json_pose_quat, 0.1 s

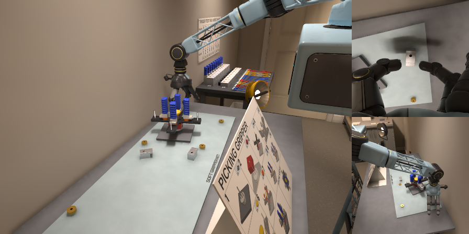R 677 -442 62, 1 1 -100, -16 -99 -1, 38, tips 0 -32 158, 30 124 157, 0 29 160, -30 119 162. Camera 173 515 505, 44 -79 -43, -88 -47 -4
{"arm": {"position": [0.677, -0.442, 0.062], "rotation": [0.003, -0.997, 0.080, -0.005], "gripper": 0.038, "thumb": [0.000, -0.032, 0.158], "index": [0.030, 0.124, 0.157], "middle": [0.000, 0.029, 0.160], "ring": [-0.030, 0.119, 0.162]}}

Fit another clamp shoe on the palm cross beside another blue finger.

{"arm": {"position": [0.677, -0.442, 0.058], "rotation": [0.001, -0.997, 0.077, -0.008], "thumb": [0.000, -0.032, 0.157], "index": [0.030, 0.124, 0.158], "middle": [0.000, 0.030, 0.160], "ring": [-0.030, 0.123, 0.158]}}
